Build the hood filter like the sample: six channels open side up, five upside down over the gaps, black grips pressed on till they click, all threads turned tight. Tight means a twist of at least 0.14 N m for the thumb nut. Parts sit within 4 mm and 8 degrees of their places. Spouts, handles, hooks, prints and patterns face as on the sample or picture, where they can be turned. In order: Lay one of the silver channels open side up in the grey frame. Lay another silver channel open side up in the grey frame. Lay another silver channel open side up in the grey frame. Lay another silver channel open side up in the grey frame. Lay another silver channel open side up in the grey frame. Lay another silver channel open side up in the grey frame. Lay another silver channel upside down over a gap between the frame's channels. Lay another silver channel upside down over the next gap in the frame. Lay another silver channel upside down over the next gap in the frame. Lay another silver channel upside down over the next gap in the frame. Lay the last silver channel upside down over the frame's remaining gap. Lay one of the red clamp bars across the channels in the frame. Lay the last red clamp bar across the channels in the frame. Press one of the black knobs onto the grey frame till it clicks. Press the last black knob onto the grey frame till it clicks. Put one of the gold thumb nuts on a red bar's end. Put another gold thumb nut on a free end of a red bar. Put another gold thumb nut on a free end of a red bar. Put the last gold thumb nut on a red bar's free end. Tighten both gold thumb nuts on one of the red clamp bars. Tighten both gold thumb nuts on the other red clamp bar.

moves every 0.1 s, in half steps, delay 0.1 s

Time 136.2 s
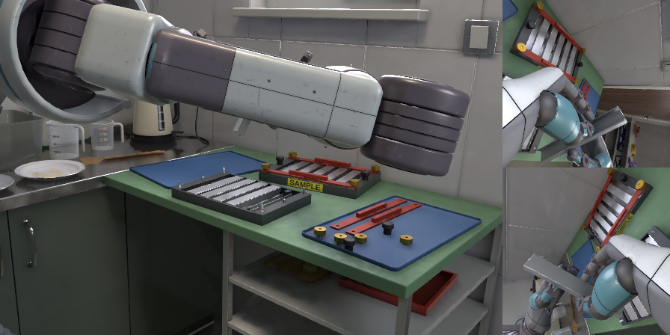C515 R502551583427499568553562558025t522535653i530580654m506580654e552530419 L504544596571500429446435446002t520453652i530431654m506429654e339528638

R524498481504490493500 L470498527508506500500t500501500i500499500m500499500
R520496488508484483500 L465498533514510498500t501502500i500498500
R514496498512480476500 L462500536520516497500t501502501
R509498504515476473500 L461498538524520497500e469492492
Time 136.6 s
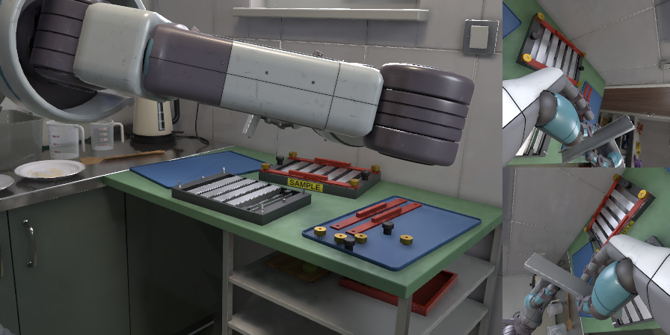C515 R506551579422503562553556564025t522535653i530580654m506580654e552526415 L498544601567505426443439445004t521454652i530430654m506429654e333526637

R506498507515474471500 L460498536526522497500
R507498504515474471500 L460496534528522496500
R507496504515474471500 L460498534528524496500i500499500
R505496505515474471500 L460494534528524496500
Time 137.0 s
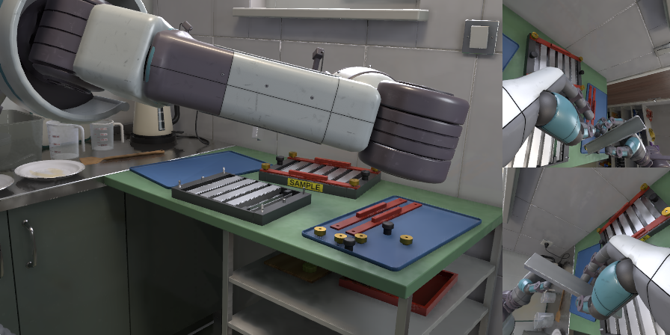C515 R508551579414514548550538578025t522535653i530580654m506580654e551532417 L489544608556518419434451444006t521455653i530429654m506428654e326525636

R505496505515474471500 L460496534528524496500
R505498505515474473500 L459496532528522494500
R505496505515474473500 L459496532528522494500
R505496505515476471500 L459496532528524496500e489490497
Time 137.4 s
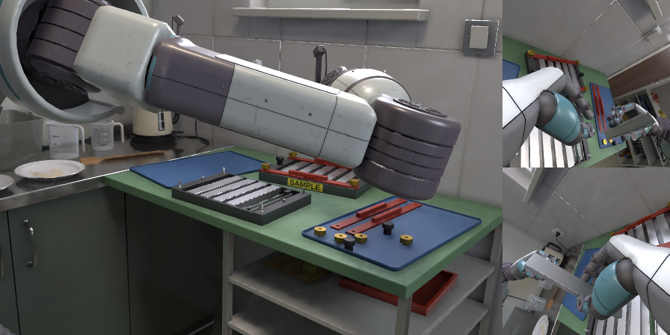C515 R509551580410527534540520589025t522535653i530580654m506580654e551538422 L480544615543532416423464447007t521455653i530428654m506428654e322526634

R503496503515476471500 L460496534528524496500
R503496503513474471500 L462494534528522496500
R504496505513474471500e505504534 L461498532528522496500
R504494505515474471500 L461496530528524496500
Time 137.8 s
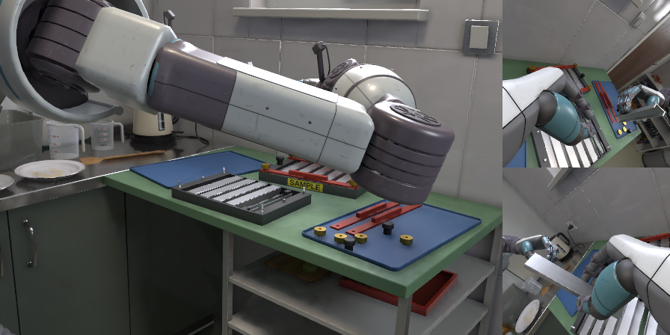C515 R510551580412542522526504596025t522535653i530580654m506580654e551542428 L471543621531548418415476454007t521455653i530428654m506428654e319524633

R503494503515474473500 L459496530528524496500
R503496503513474473500 L459496530527522499500
R503496503513474471500 L459496530527522499500
R503496503515476471500 L461496530528522496500
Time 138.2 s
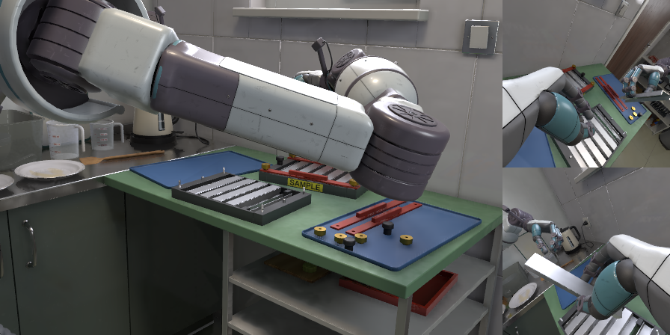C515 R510551580419557512508491599025t522535653i530580654m506580654e552543434 L463543628520562424408486464007t521455653i530428654m506428654e318523633

R501494504515476471500e505492532 L461496530528524496500
R501500502513474471500 L461496530528524496500
R503508503513474471500 L459496530528524496500e489484497
R501528502515474471500 L459498530528522496500
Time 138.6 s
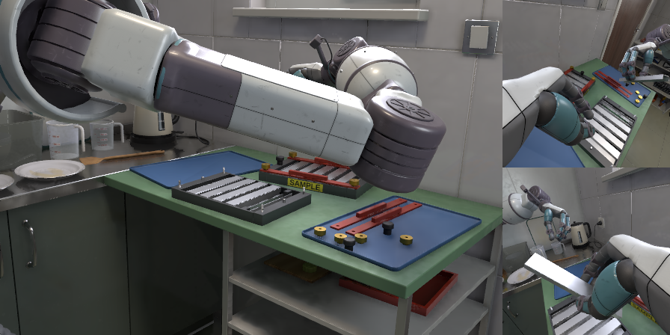C515 R511551580430571505488481597025t522535653i530580654m506580654e553542441 L454543634510576436403494478007t521455653i530428654m506428654e316521632

R502544501515476471500 L458496528528522496500
R500558500513474471500 L458502528528522496500
R501562502513474471500e497514519 L460512528528522496500
R501564502513474471500e497512518 L458528528527522499500
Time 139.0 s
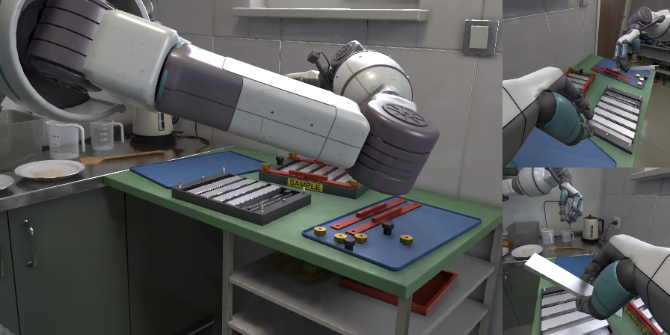C515 R512561581445584502466476591025t522535653i530580654m506580654e552544446 L445544641504587451400500492007t521455653i530428654m506428654e313519631

R501564502513474471500e496512516 L458542528527524499500
R501564502515474471500e496514514 L456550527528524496500
R500566500515476471500 L458556526528522496500
R499564498515476471500 L458556526528522496500
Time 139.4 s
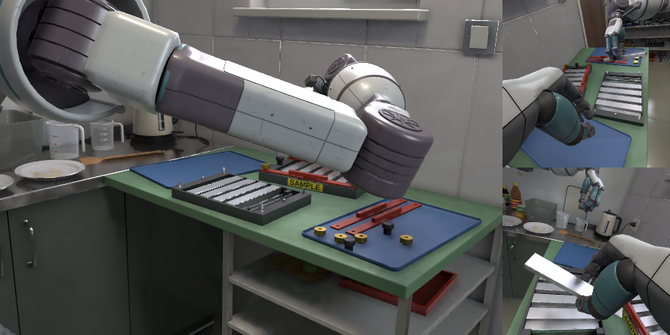C515 R513574581462593503446475581025t522535653i530580654m506580654e551547449 L436553647499595468400502509007t521455653i530428654m506428654e309519629

R499562498513474471500 L458556526528522496500
R500564500513474471500 L458558528528522496500
R500566500513476473500e495512505 L458560528526520497500
R500566500511482478500 L463558523524518497500
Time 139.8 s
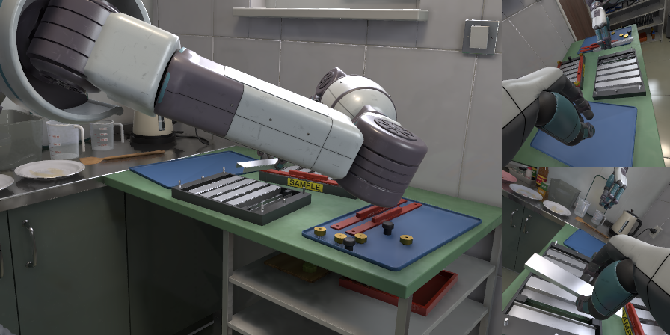C515 R514588581480598507429480567025t522535653i530580654m506580654e550551451 L428564653499599487403502524007t521455653i530428654m506428654e302519626

R501566498506488486500 L468554519520516498500
R499558498502494493500 L480548512514512498500
R500548500 L491540507
R501530502 L498528501
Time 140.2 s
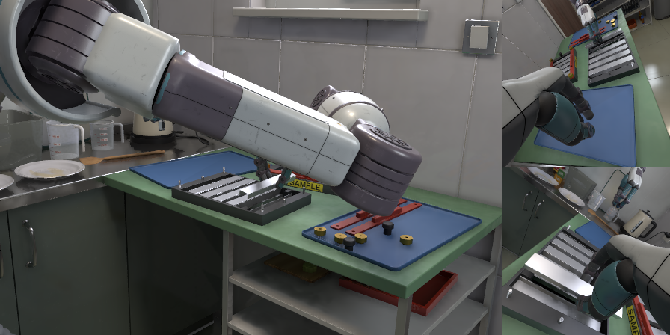C515 R514600581488599510422484561025t522535653i530580654m506580654e549555451 L422575657500600499406500534007t521455653i530428654m506428654e298519623

L500512500
hold
hold
hold
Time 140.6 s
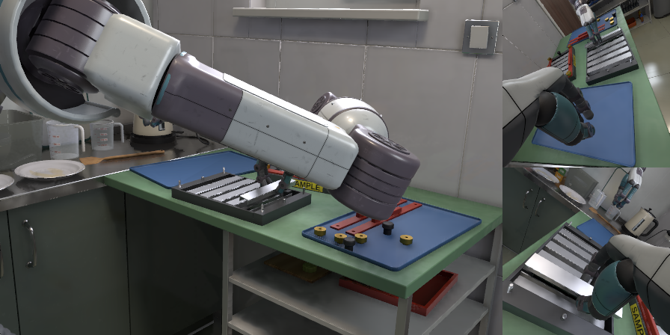C515 R514603581488599510422484561025t522535653i530580654m506580654e548556451 L422577657500600499406500534007t521455653i530428654m506428654e298519623

R499504498501500496500
R499508498502498493500
R499512498
R499514498
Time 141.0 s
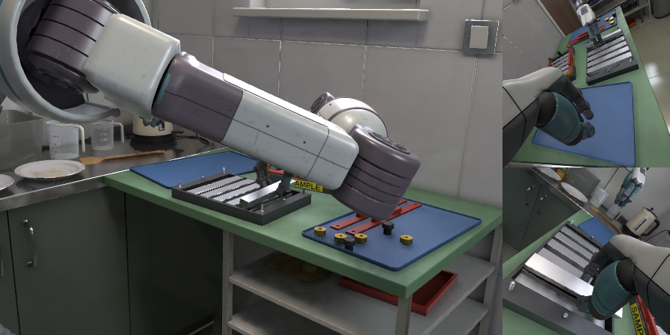C515 R514604581491599511421486560025t522535653i530580654m506580654e548556451 L422577657500600499406500534007t521455653i530428654m506428654e298519623

R497512497
R497508497t499509498i500495499m501496499
R499508498497500503500
R501510502493500504500
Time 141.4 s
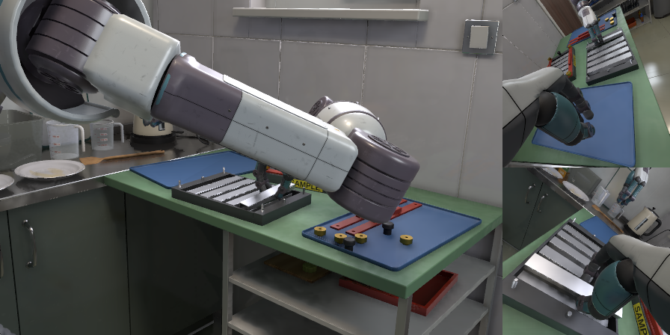C515 R514606580491599511421486560025t522535653i530580654m506580654e548557450 L422577657500600499406500534007t521455653i530428654m506428654e298519623

R501510504493500504500
R499506504
hold
hold
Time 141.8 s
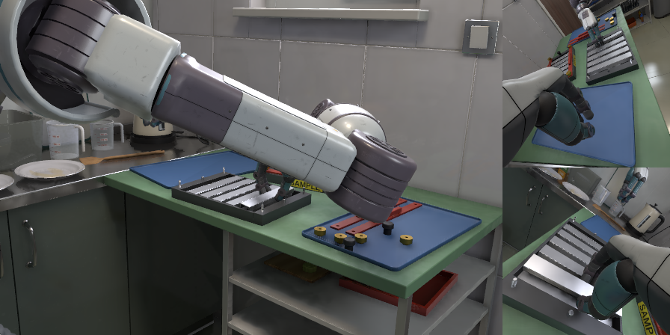C515 R514608581488599507422486561025t521535653i530580654m506581654e547558452 L422577657500600499406500534007t521455653i530428654m506428654e298519623

hold
Rt500504499i500498499m500498499
Rt499500500i500499500m500499500
Rt500499500i500501500m500501500
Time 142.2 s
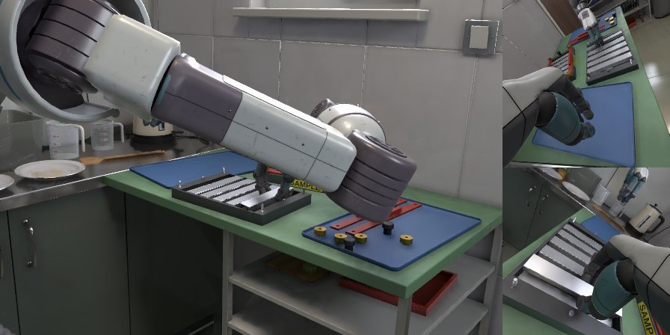C515 R514608581489599507422486561025t521535653i530580654m506581654e547558452 L422577657500600499406500534007t521455653i530428654m506428654e298519623

Ri500501500m500501500
Rt500499500i500502500m500502500
hold
Rt500498500i500502500m500502500
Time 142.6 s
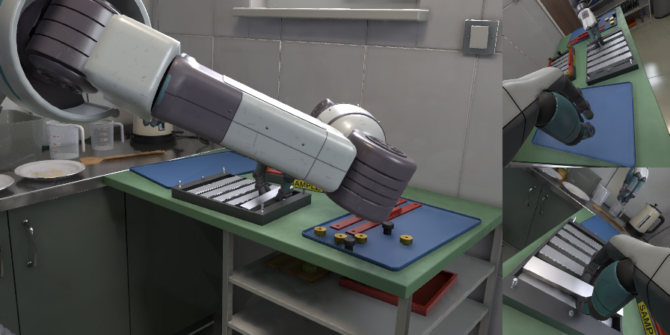C515 R514608581489599507422486561029t521533653i530582654m506583655e547558452 L422577657500600499406500534007t521455653i530428654m506428654e298519623

Ri500501500
hold
hold
R500490500t500498500
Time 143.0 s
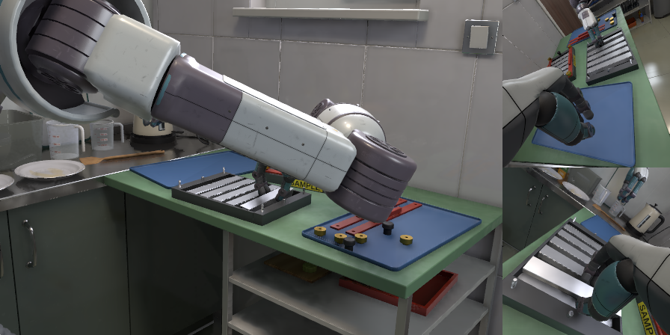C515 R514608581489599507422486561030t521533653i530583654m506584655e547558452 L422577657500600499406500534007t521455653i530428654m506428654e298519623

R500474500e508484500
R504450499m500501500e512472499
R510430497i500501500e513466501
R532432495500502500500e512468497
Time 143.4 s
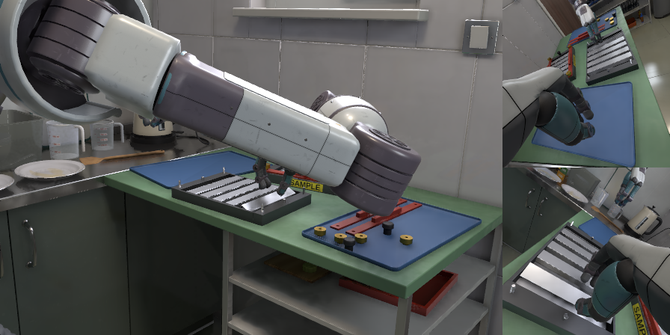C515 R514601580489599507422487561032t521531653i530583654m506585655e549555452 L422577657500600499406500534007t521455653i530428654m506428654e298520623

R564456490498504499500i500502501e512472490
R593482482495506497500
R607494481495506495500
R609500480496506493500
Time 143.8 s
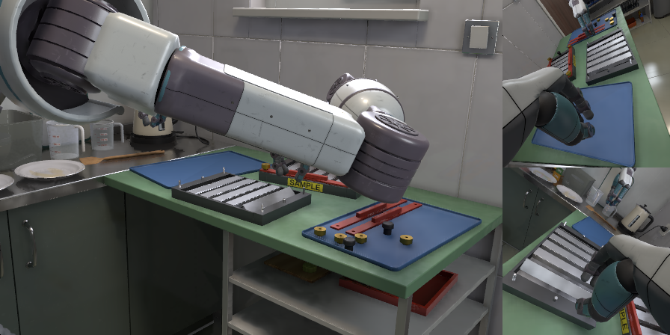C515 R528593578490599506423489563034t521531653i530585655m506585655e551549451 L422577657500600499406500534007t521455653i530428654m506428654e298520623

R609500480496506493500
R609498482496508493500e508476498
R609498482496508493500e507476502
R609502480496508493500e506480507
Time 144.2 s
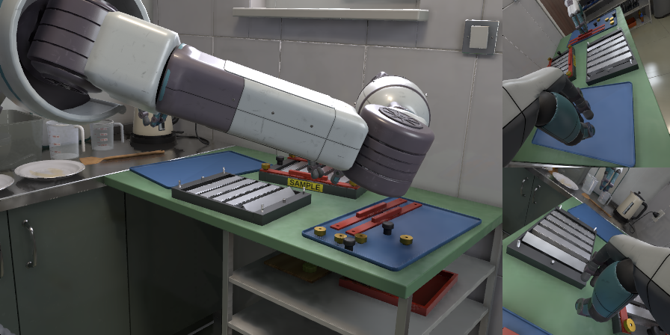C515 R550593574495600504426493567034t521531653i530585655m506585655e552546449 L422577657500600499406500534007t521455653i530428654m506428654e298519623

R609508480496506493500e505486511
R599522483495506495500e502490516 Le501494502
R583540485496506495500
R556546491
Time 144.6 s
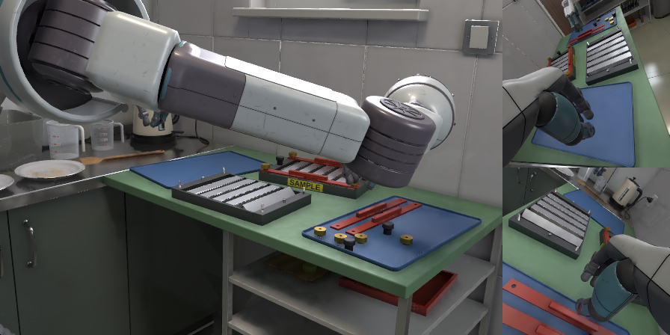C515 R571596571497600501429497570034t521531653i530585655m506585655e553543451 L422577657500600499406500534007t521455653i530428654m506428654e298519623

R526544495
R504528501
R498514501
R500502500499500498500
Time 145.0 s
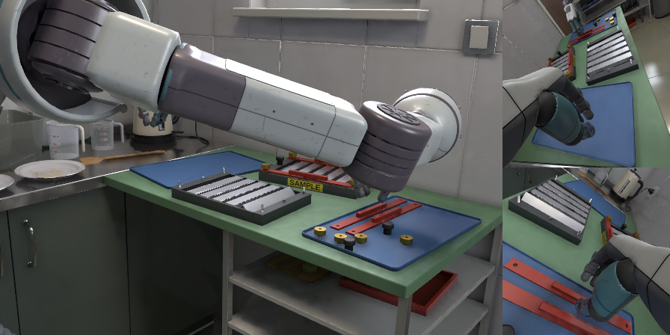C515 R577603570499600501430499571034t521531653i530585655m506585655e552545453 L422577657500600499406500534007t521455653i530428654m506428654e298518623

R500500500
hold
Rt500501501i500497500m499498500
Rt500504501i500494500m499495500
Rt500505500i500494500m500495500
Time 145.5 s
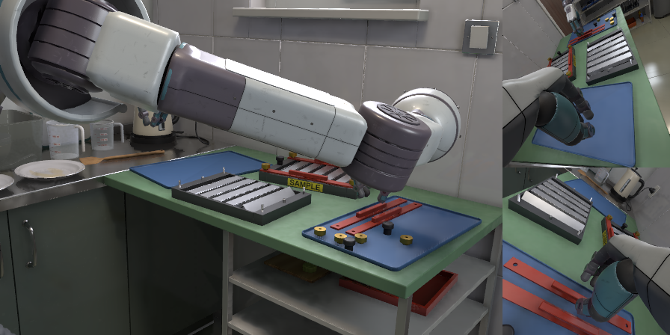C515 R577603570500600501430499571033t521531653i530585655m506585655e552545453 L422577657500600499406500534007t521455653i530428654m506428654e298518623

Rt500503500i500498500m500498500
R500502500t501505499i500496499m500498499
R500516500t500501500i500499500m500498500
R500530500t500502500i500498500m500499500
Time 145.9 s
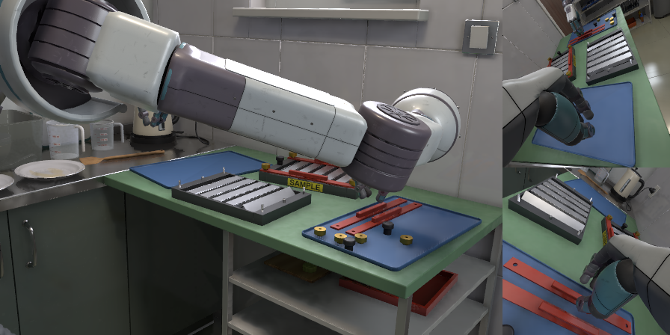C515 R577603570500600501430499571024t521535653i530579655m506581655e552546453 L422577657500600499406500534007t521455653i530428654m506428654e298518623

R500536500t500504499i499496499m500498500
R502530499499500498500t500501500i500499500m500499500
R502522499i500501500
R500516500
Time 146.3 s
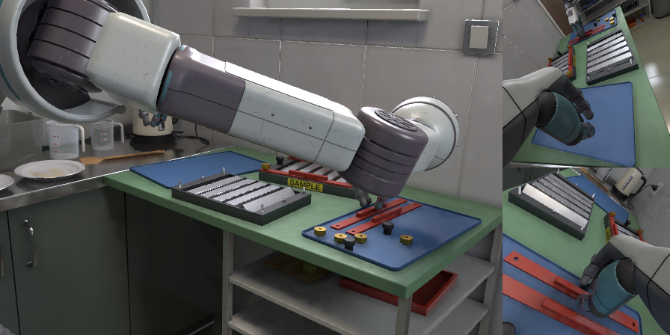C515 R577609570500600500430500571018t522539653i530576654m506578654e551548454 L422577657500600499406500534007t521455653i530428654m506428654e298518623

hold
R500504500
R500500500
hold
hold
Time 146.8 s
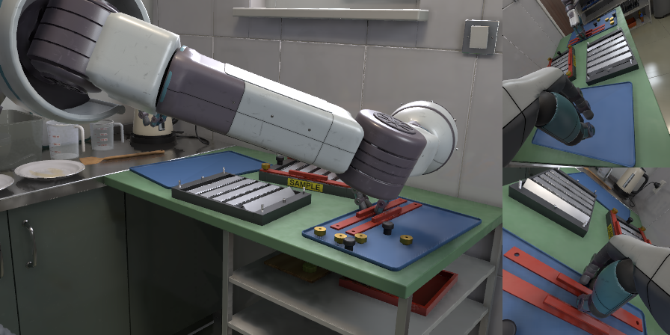C515 R577611570500600500430500571020t521538653i530578655m506578654e551549454 L422577657500600499406500534007t521455653i530428654m506428654e298518623

Rt500503500i500496500m500496500
Rt500505500i500495500m500495500
Ri500495500m500495500
Rt500505500i500494500m500495500
Rt500502500i500495500m500500499
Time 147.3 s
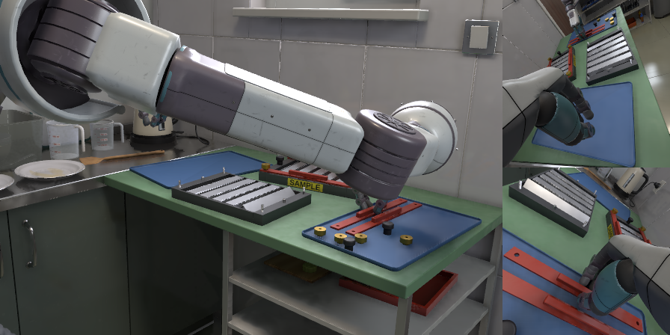C515 R577611570500600500430500571012t521542653i530574655m506574655e551549454 L422577657500600499406500534007t521455653i530428654m506428654e298518623

Rt500499500i500494500m500501500
Rt501508498i500496498m500497499
Rt501516495i499492496m500494498
Rt502523492i499489495m501492497
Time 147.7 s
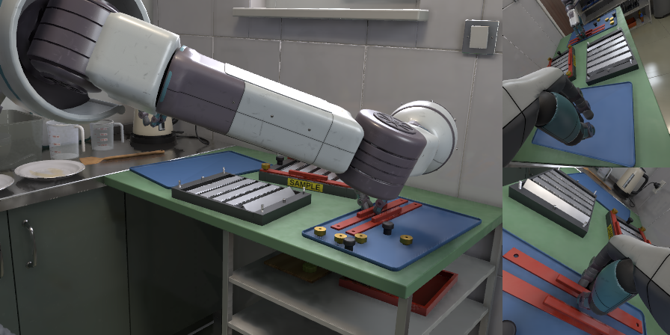C515 R577611570500600500430500571011t521541654i530570655m506574655e551549454 L422577657500600499406500534007t521455653i530428654m506428654e298518623

Rt502521493
R500490500i500487495m501492496
R500472500e506482498
R501444502e509470495
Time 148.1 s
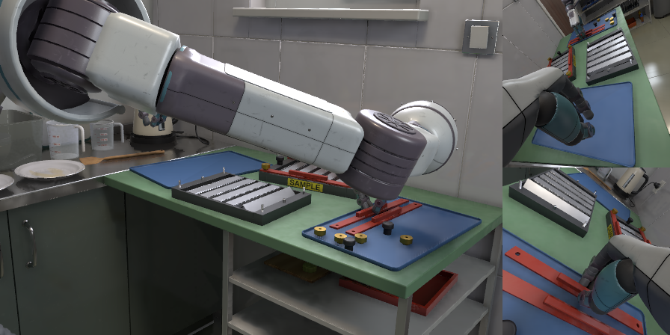C515 R577611570500600500430500571008t522544653i530571655m506573655e551549454 L422577657500600499406500534007t521455653i530428654m506428654e298518623

R500418500e513462494
R492410502498504501500
R480410512498512501500
R461432523501522502500
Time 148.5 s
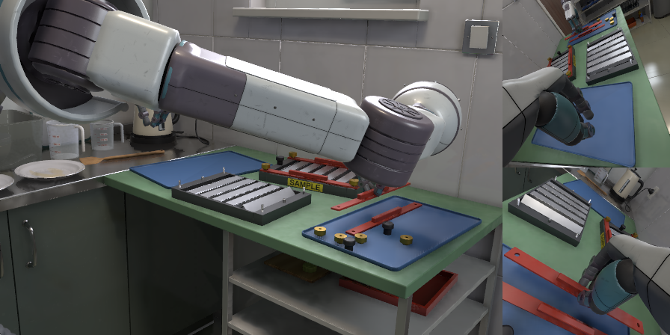C515 R577597570500600500430500572008t522544653i530571655m506573655e553542452 L422577657500600499406500534007t521455653i530428654m506428654e298518623

R445462532501532502500
R436488537500538500500
R432496540500542500500e500498479
R430498540502542499500e502496485
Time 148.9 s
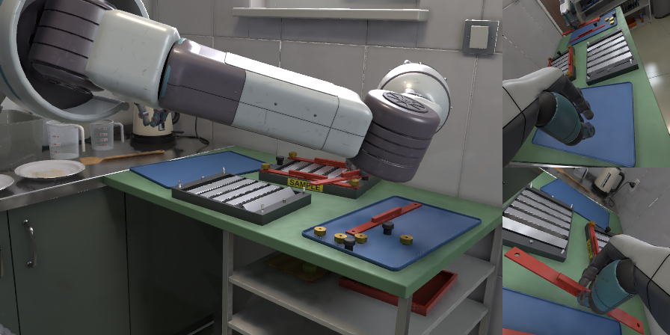C515 R567588575500600499446501584008t522544653i530571655m506573655e553540449 L422577657500600499406500534007t521455653i530428654m506428654e298518623

R430500540502540499500e502496491
R430502540502540501500
R432500540502540501500
R432498540502540499500
